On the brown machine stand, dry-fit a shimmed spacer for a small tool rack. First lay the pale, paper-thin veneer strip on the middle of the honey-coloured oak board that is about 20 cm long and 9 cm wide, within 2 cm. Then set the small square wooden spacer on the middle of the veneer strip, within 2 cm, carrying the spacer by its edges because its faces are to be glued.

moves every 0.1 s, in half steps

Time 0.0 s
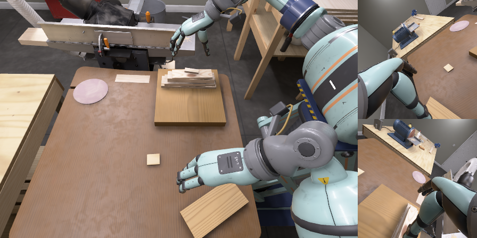C557 R518605386500600500400500499096t515488623i521606624m504606625r487607622e579574461 L524603278499600500600501500096t515512623i521394624m504394625r487393622e587588211

R504500501 L504500499
Rm500498500 L504498501
Ri498500500m500481499r500489501
Ri496500500m500456485r500458494
Ri495500500m502444462r502436467
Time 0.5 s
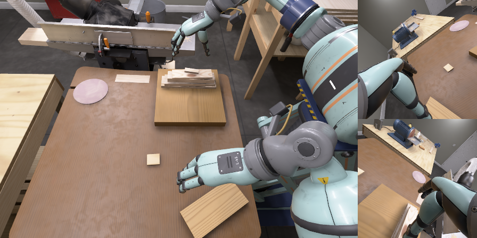C557 R518606386500600500400500499092t515488623i519606624m504585623r487591622e580574461 L524603278499600500600501500096t515512623i521394624m504394625r487393622e587588211

Rm502458456r503448447
Ri498500500m502482468r502477457
Rr501496478
Rm500499494r500499493
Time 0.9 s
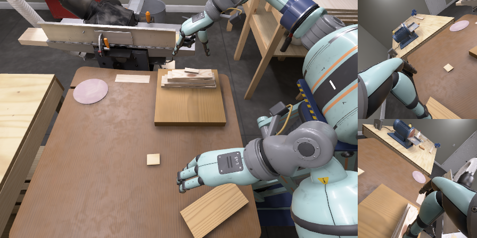C557 R518606386500600500400500499072t515488623i516605624m506544579r490540571e580574461 L524603278499600500600501500096t515512623i521394624m504394625r487393622e587588211

Ri499500500m500500496r500500495
R493504504500508500500t500503501i500496501
R478512513500520500500t500507501i500493501
R459526523500534500500t500510501i500490501
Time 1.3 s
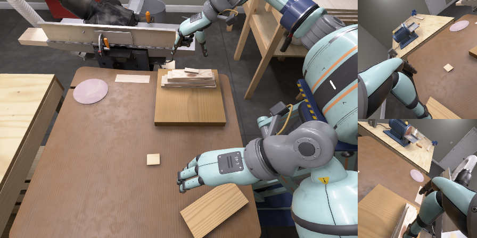C557 R516607388500600500400500506067t515491624i515601625m506544575r490540567e578575460 L524603278499600500600501500096t515512623i521394624m504394625r487393622e587588211

R442538533500548500500t500511500i500490500
R430546542500558500500t500509499i500490496
R423550545502564500500t500509495i500490491
R423550545501564502500t500509491
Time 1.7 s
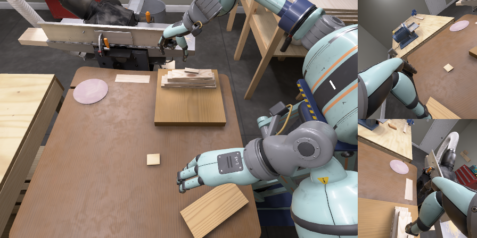C557 R500616396501600500411501545046t515504623i515586621m506544575r490540566e571577454 L524603279499600500600501500096t515512623i521394624m504394625r487393622e587588211

R423552545501564502500t500505493i500496492
R425556543501564502500t500503494i500497493
R428558542501564502500t500503494i500498497
R435564539500564502500t500508497i500495500m500500498r500500499
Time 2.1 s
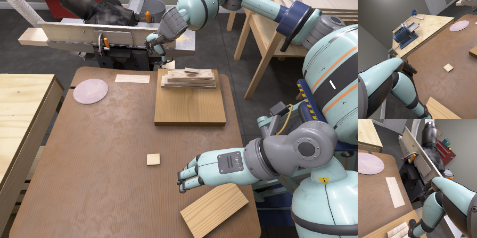C557 R483629405501600500442500581037t516511614i515581612m506544575r490540566e562582442 L524603278499600500600501500096t515512623i521394624m504394625r487393622e587588211

R444568534500560502500t500501497i500500499m500500499
R456572528501556502500t500503500i500497498
R470570521502552500500t500506499i501493497m500500498r500501498
R482566514502548500500t500499499i500501500m500500501r500500501
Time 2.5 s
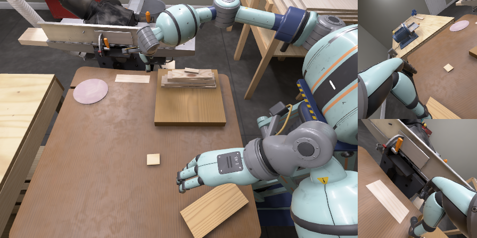C557 R473642411501600500476500597032t515514612i515579611m506544574r490540566e553590426 L524603278499600500600501500096t515512623i521394624m504394625r487393622e587588211

R494556507501538502500r500500501
R503544503500528502500
R508524502500516502500
R510508500
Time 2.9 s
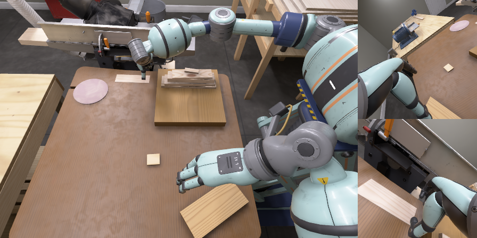C557 R470654413501600500503500600034t516513611i516580611m506544574r490540566e550596416 L524603278499600500600501500096t515512623i521394624m504394625r487393622e587588211

R510500500
R508498500500500500500
hold
hold
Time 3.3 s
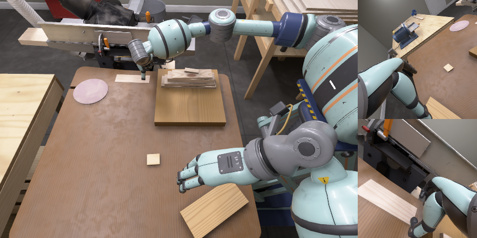C557 R470654412500600500503500600034t516513611i515580611m506544575r490540566e550597415 L524603278499600500600501500096t515512623i521394624m504394625r487393622e587588211

hold
hold
R512496501
R514496501
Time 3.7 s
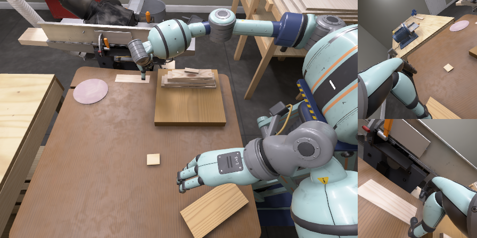C557 R470654413500600500503500600034t516513611i515580611m506544575r490540566e550596416 L524603278499600500600501500096t515512623i521394624m504394625r487393622e587588211

hold
hold
hold
R509510498
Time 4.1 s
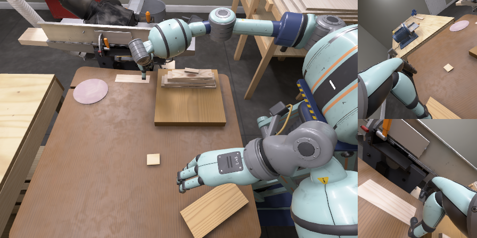C557 R471654413500600500503500600034t516513611i515580611m506544575r490540566e550596417 L524603278499600500600501500096t515512623i521394624m504394625r487393622e587588211

R507522496
R507528496500502500500
R507526498
R511526499
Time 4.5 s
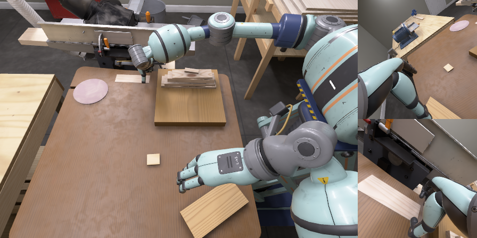C557 R470659412501600500504500600034t516513611i515580611m506544575r490540566e550599413 L524603278499600500600501500096t515512623i521394624m504394625r487393622e587588211

R513524499
R512520501
R512518501
hold
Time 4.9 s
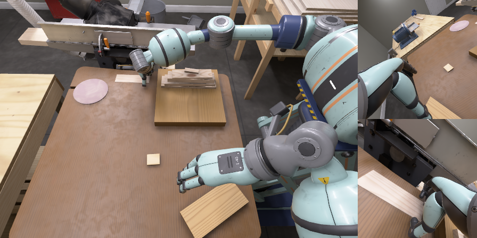C557 R470663412500600500504500600034t515513610i515580611m506544575r490540566e550601412 L524603278499600500600501500096t515512623i521394624m504394625r487393622e587588211

R512512501t500502498i500499498
R512512501t501505497i501495497
hold
Rt501505499i501495499
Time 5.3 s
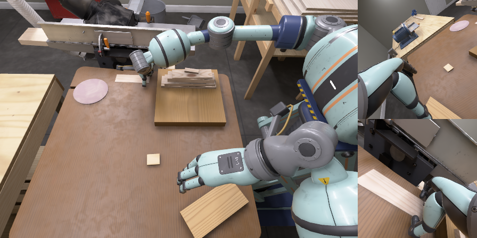C557 R470664412500600500504500600030t516516607i516578608m506544575r490540566e550602412 L524603278499600500600501500096t515512623i521394624m504394625r487393622e587588211

Rt501505500i500495500
Rt500501500i500499500
Rt500504499i500497499m500500499r500500499 L502498500
Rt501506498i501494498m500500497r500500497
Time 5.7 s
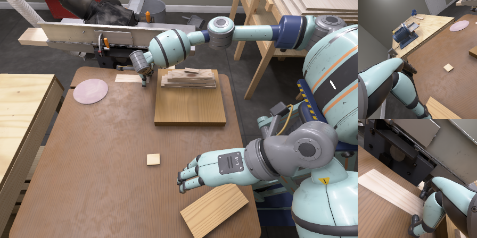C557 R470664412500600500504500600028t516517607i516577607m506544574r490540566e550602412 L524603278499600500600501500096t515512623i521394624m504394625r487393622e587588211

R514502501t501507498i501493498
R514494501m500500497r500500497
R512484503t500506499m500500497r500500497
R510472502m500500497
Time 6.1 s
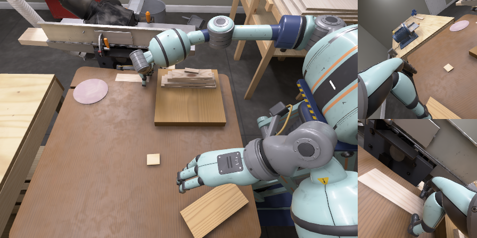C557 R470663412500600500504500600027t517518607i516578608m506544570r490540562e550601413 L524603278499600500600501500096t515512623i521394624m504394625r487393622e587588211

R511464499t499506498m500500497r500500497
R511458499
R513458499i501492498m500500497r500501497
R512474501
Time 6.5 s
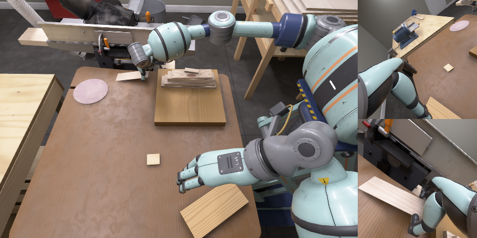C557 R470655412500600500504500600027t517518607i516577608m506544567r490540559e550597414 L524603278499600500600501500096t515512623i521394624m504394625r487393622e587588211

R510490500m500500497r500501498
hold
Rm501501497r500501498
R510498500
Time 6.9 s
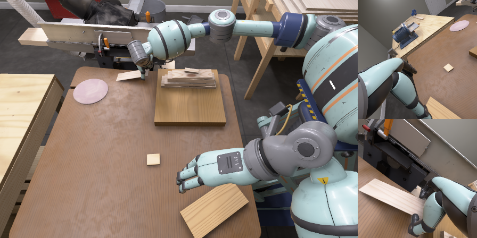C557 R470654412500600500504500600027t517518607i516577608m506544564r490541557e550597414 L524603278499600500600501500096t515512623i521394624m504394625r487393622e587588211

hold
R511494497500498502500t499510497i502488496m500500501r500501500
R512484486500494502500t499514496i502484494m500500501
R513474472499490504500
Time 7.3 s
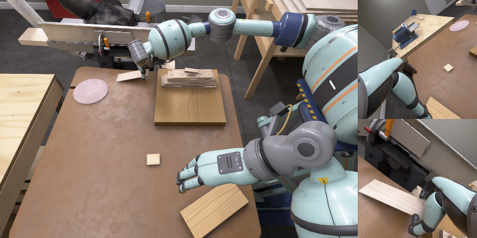C557 R470653411500600500502500600028t516519607i516577608m507545563r490543556e550596416 L524603278499600500600501500096t515512623i521394624m504394625r487393622e587588211

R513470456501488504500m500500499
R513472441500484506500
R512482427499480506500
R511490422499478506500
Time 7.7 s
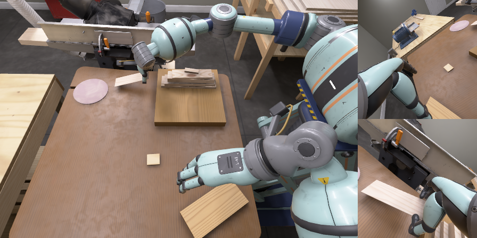C557 R471648399495600500491500600021t516522606i517572606m507545563r490543556e550593416 L524603278499600500600501500096t515512623i521394624m504394625r487393622e587588211

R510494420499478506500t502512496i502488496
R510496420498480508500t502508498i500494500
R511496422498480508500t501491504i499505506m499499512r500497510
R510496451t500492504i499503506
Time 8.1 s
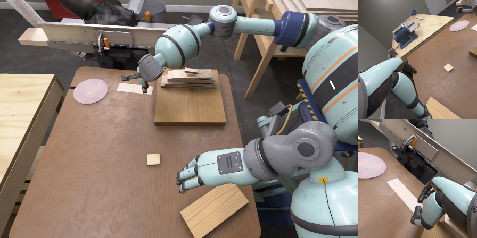C557 R472647381490600498475500597003t517534603i519560604m507544565r490542558e549592412 L524603278499600500600501500096t515512623i521394624m504394625r487393622e587588211

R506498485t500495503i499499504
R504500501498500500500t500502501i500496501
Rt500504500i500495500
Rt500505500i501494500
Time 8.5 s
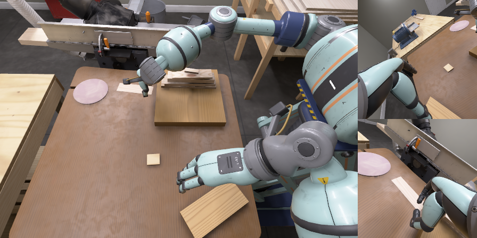C557 R473647379490599497473500596007t517530607i518560608m506544574r490540566e549592411 L524603278499600500600501500096t515512623i521394624m504394625r487393622e587588211

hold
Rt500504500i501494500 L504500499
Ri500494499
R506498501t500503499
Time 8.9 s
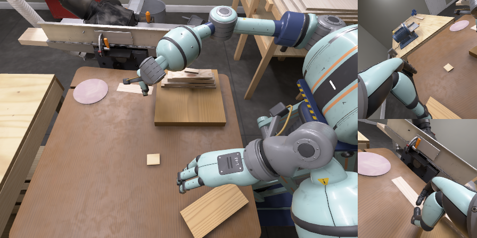C557 R473647379490599497473500596000t517534607i519554608m506544574r490540566e549592411 L524603278499600500600501500096t515512623i521394624m504394625r487393622e587588211

Rt500503499i500497499
R503498503t501500500i499507500
R501500513500504498500t500496500i499511500
R498500524500508498500t500492501i498513500
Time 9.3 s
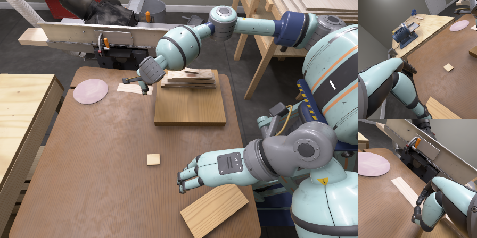C557 R472647381491600497475500597000t518535606i518557608m506544574r490540566e549592411 L524603278499600500600501500096t515512623i521394624m504394625r487393622e587588211

R497502528500508498500t499490500i498512500
R497502530501508496500t499489500i498511500
R497502530501510496500t499489500i499511500
R499502529501510496500t499489502i499511501
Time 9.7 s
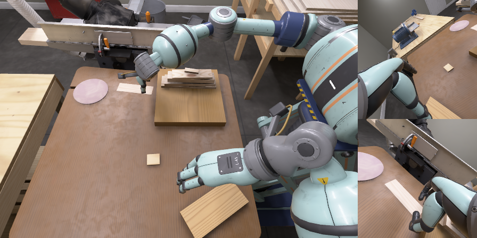C557 R470648387493600498481500598020t517523606i517572608m506544574r490540566e549593411 L524603278499600500600501500096t515512623i521394624m504394625r487393622e587588211

R499506529501508496500t498489506i499510505
R497508528500508498500t499493504
R497512528500508498500t499496503i499503503
R500514525500508498500
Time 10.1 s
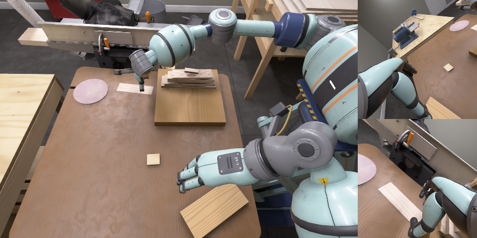C557 R468650393496600499487500599036t515512611i515582613m506544574r490540566e549594409 L524603278499600500600501500096t515512623i521394624m504394625r487393622e587588211

R504520517501508496500
R507520512500508498500
hold
R510502502500502500500
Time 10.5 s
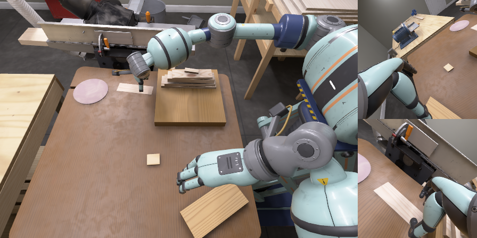C557 R468654395497600500492500600036t515512612i515582613m506544574r490540566e549596407 L524603278499600500600501500096t515512623i521394624m504394625r487393622e587588211

hold
R510498500
R510500500
R508510500
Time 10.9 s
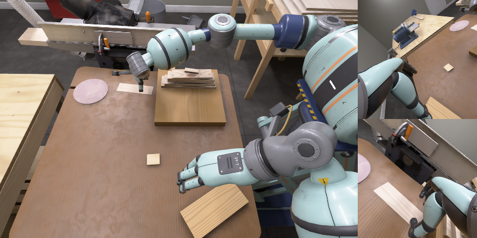C557 R467654395497600500493500600036t515512612i515582613m506544574r490540566e549596406 L524603278499600500600501500096t515512623i521394624m504394625r487393622e587588211

R508520500
R508524500
R508524502
R510522502
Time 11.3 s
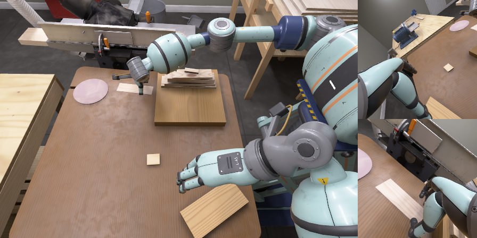C557 R467659395498600500493500600036t515512612i515582613m506544574r490540566e549599404 L524603278499600500600501500096t515512623i521394624m504394625r487393622e587588211

R512522501
R512522501
R512518501
R514514501
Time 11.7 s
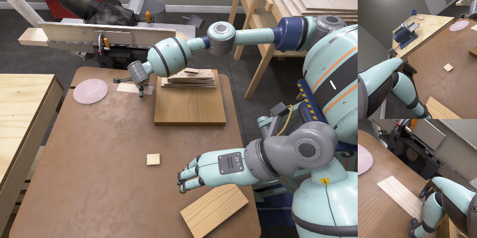C557 R466663395497600500493500600036t515512611i515582612m506544574r490540566e549601402 L524603278499600500600501500096t515512623i521394624m504394625r487393622e587588211

R514514501t501503497i501497497
Rt501505495i501494495
Rt501505496
Rt501505498i501495498
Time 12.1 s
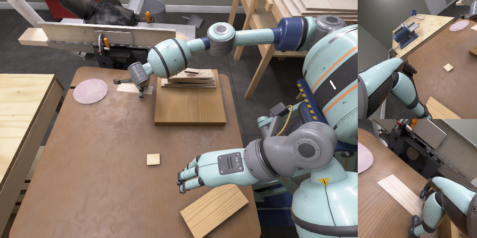C557 R466664395497600500493500600029t516517607i516578607m506544574r490540566e549602402 L524603278499600500600501500096t515512623i521394624m504394625r487393622e587588211

Rt501504500i500498500
Rt500502500i500497500m500500499
Rt500505499i500495499m500500497r500501498
Rt500507499i501493498r500500497
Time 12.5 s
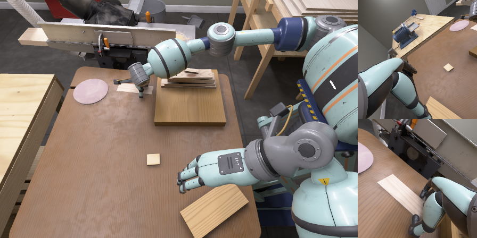C557 R466664395497600500493500600029t516517607i516578607m506544573r490541565e549602402 L524603278499600500600501500096t515512623i521394624m504394625r487393622e587588211

R514502503m500500497
R514492503m500500497r500500497
R514480503m500500497r500500497
R512470501
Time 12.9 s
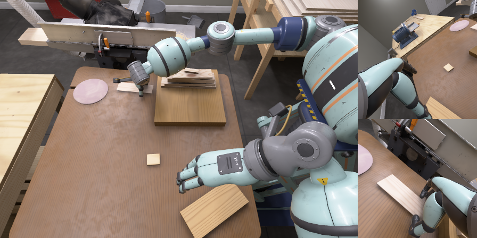C557 R466662396498600500493500600028t515517607i516578607m506544569r490540561e549601403 L524603278499600500600501500096t515512623i521394624m504394625r487393622e587588211

R513464499m501500497r500501497
R512458501
R512460501t501506498m500500497r500501497
R512474501
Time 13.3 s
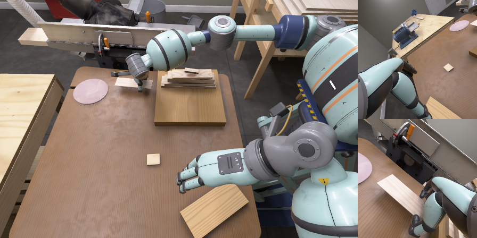C557 R466655395497600500493500600028t515518607i516578607m507544566r490541558e548597404 L524603278499600500600501500096t515512623i521394624m504394625r487393622e587588211

Rm500500497r500501498
hold
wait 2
R513496499 L502496499
R516488492500498500500m500501499r500501499 L498494485
